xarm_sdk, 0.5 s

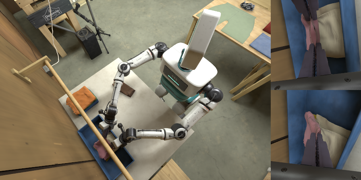R 753 -41 88, 61 24 -76, -77 -3 -63, 3. L 750 41 87, 63 -19 -75, -77 -2 -64, 4. Base. Camera 611 214 1152, -24 -35 -91, -78 62 -4
right.set_servo_cartesian([753.3, -40.8, 87.5, -140.1, 9.6, -80.0])
right.set_gripper_position(23)
left.set_servo_cartesian([750.3, 40.7, 87.4, -139.8, -9.5, -96.2])
left.set_gripper_position(26)
base.move(0.0, 0.0, 0.0)

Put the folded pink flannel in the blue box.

right.set_servo_cartesian([739.6, -41.4, 79.3, -142.8, 10.2, -80.5])
right.set_gripper_position(6)
left.set_servo_cartesian([736.3, 40.4, 79.4, -142.6, -10.0, -95.7])
left.set_gripper_position(13)
